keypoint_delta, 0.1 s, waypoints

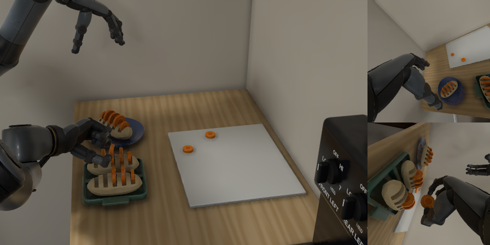R -160 626 956, 89 46 5, -1 -9 100, 21, tips 17 20 108, 26 72 109, 6 44 68, -13 41 61. L -213 450 1177, 0 100 0, -83 0 -56, 96, tips 17 13 122, 29 -106 123, 6 -107 125, -18 -107 121. Base. Camera 1637, 0 50 87, 100 0 0

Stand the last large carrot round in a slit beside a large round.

R486516488509484515505485506t500500500i500497500m500500500r500499501 L500500500
